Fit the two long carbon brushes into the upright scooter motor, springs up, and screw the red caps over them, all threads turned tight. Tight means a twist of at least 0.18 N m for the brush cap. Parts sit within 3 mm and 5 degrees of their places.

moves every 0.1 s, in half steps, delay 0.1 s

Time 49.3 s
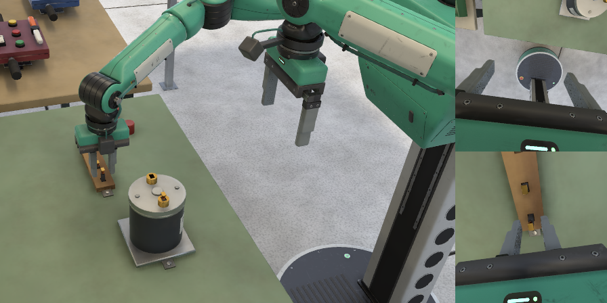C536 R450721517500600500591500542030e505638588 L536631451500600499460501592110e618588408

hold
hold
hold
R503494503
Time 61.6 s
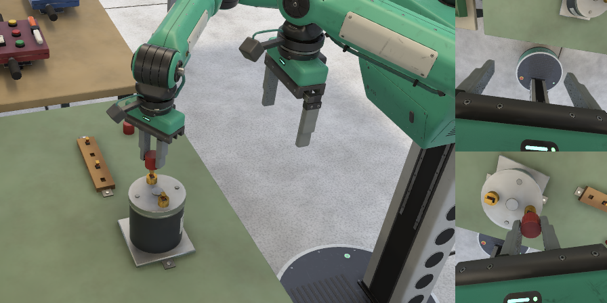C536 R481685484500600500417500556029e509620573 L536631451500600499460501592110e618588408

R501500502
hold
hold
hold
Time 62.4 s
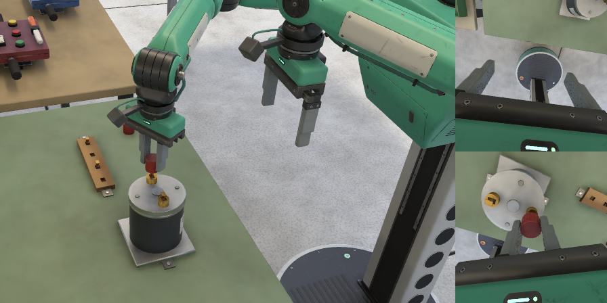C536 R481685485500600500417500555029e509620573 L536631451500600499460501592110e618588408

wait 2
R501502502
R501506504
R501508504
R501508504
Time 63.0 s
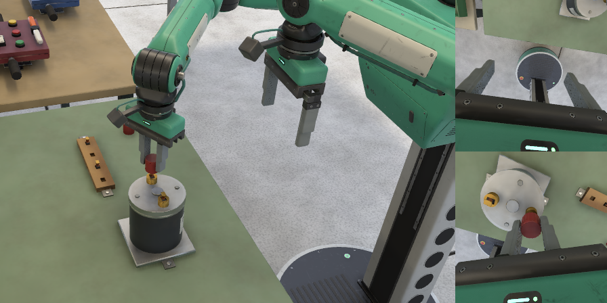C536 R481687485500600500417500555029e509620573 L536631451500600499460501592110e618588408

R501510502
R501510502
R501510502
R501510502
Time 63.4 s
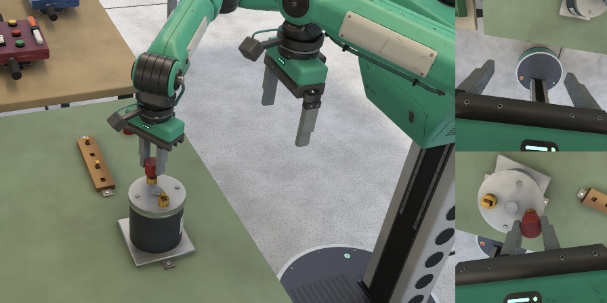C536 R481689485500600500417500555029e509622573 L536631451500600499460501592110e618588408

R501510502
R501510502
R501510502
R501510502
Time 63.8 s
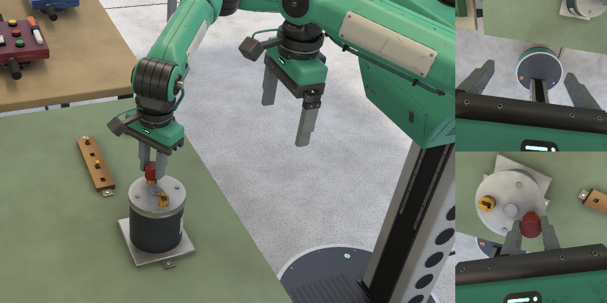C536 R481691485500600500417500555029e509623573 L536631451500600499460501592110e618588408

hold
R503502503
hold
hold
R503500503500546500500
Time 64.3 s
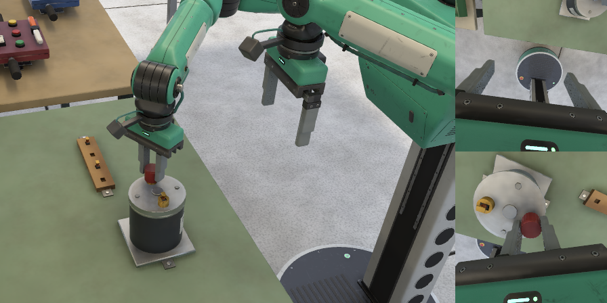C536 R481692485500600500417500555029e509623572 L536631451500600499460501592110e618588408

R503500503498592500500
R503500503498614501500
R503500503498614501500
R501500502498614501500
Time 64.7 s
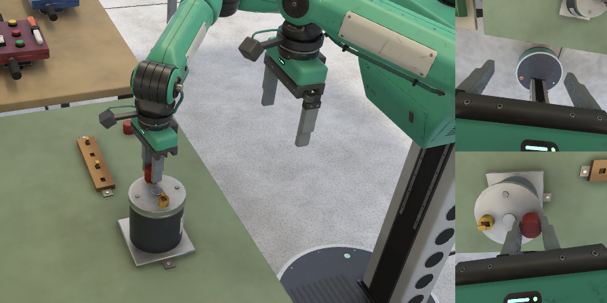C536 R481692485500600500464500593029e509623572 L536631451500600499460501592110e618588408

R501498504498614501500e502494490
R501498504498616501500
R501498504498616501500
R501498504498616501500e504492493
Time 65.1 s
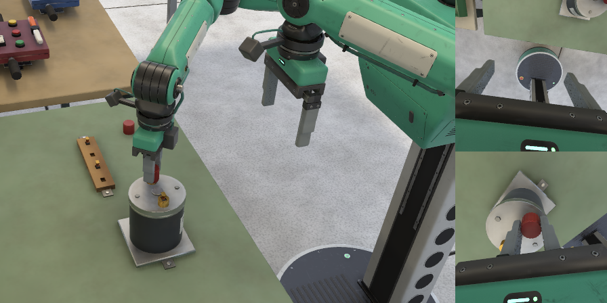C536 R481692484500600500544500590029e509621572 L536631451500600499460501592110e618588408

R501498504498614501500
R501498504498614501500
R501498504495616503500
R501498504495616503500
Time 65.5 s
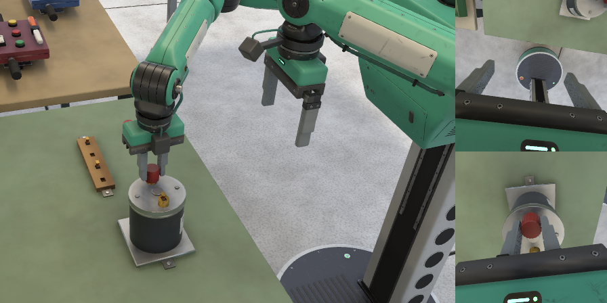C536 R481693484501600501596499529029e510619571 L536631451500600499460501592110e618588408

R501498504497616503500e504488491
R501498504498614501500
R501498504497614503500
R501498504499616504500
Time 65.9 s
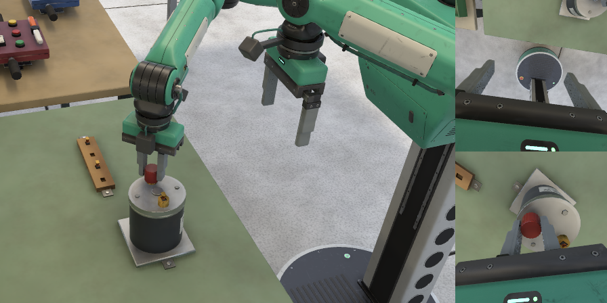C536 R481693484501600500581499441029e510616571 L536631451500600499460501592110e618588408

R501498504500616502500
R501498504500614502500e509484488
R501498504500614502500
R501496504500614502500
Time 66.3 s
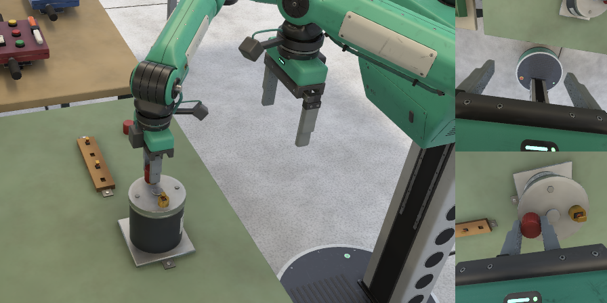C536 R481693484501600500521500402029e512612569 L536631451500600499460501592110e618588408

R501496504498614501500
R501496504498614501500
R501496504498616501500
R501496504498616501500
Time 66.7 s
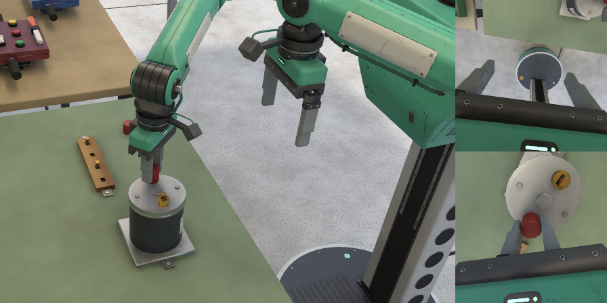C536 R481693485501600500435501424029e513609568 L536631451500600499460501592110e618588408

R501496504498614501500
R501496504497614503500
R499496504497608503500e512482484
R499496504497570503500
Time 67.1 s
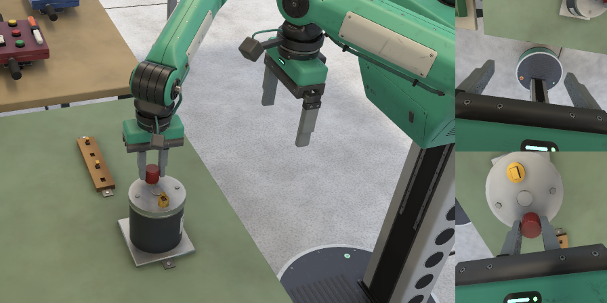C536 R481693485501600501401501486029e515606566 L536631451500600499460501592110e618588408

hold
hold
hold
R499496504500498502511
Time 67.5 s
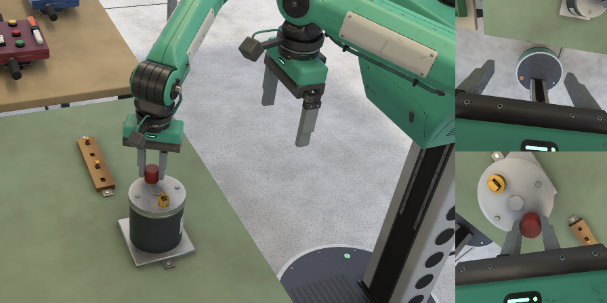C536 R481693485501600500400501507029e515605565 L536631451500600499460501592110e618588408

R499496504500490502500
R500496502500454502500
R501498502500414502500
R503500503502392500500
